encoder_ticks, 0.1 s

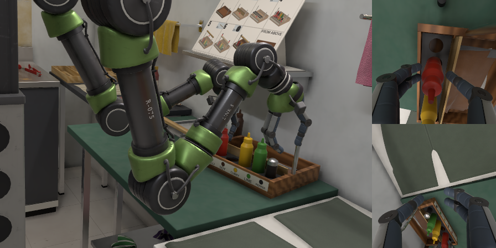R joints -4 10 135 -15 -92 -169, 532 -225 226, 24 -5 -97, -94 24 -25, 39, tips 0 -28 145, 12 27 146, -12 27 146. L joints -10 21 98 -13 -83 -162, 628 142 105, -2 -1 -100, 98 18 -2, 49, tips 0 33 145, 12 -33 146, -12 -33 146. Torso joints 608. Base. Camera -210 -881 532, 53 80 -28, 84 -53 10
1999,2162,3584,1881,1001,121,39,0,-28,145,12,27,146,-12,27,146,1929,2291,3165,1904,1108,209,49,0,33,145,12,-33,146,-12,-33,146,608,0,0,2048

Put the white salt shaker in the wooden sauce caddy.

1999,2162,3584,1881,1001,121,39,0,-28,145,12,27,146,-12,27,146,1936,2290,3177,1909,1099,200,49,0,33,145,12,-33,146,-12,-33,146,608,0,0,2048
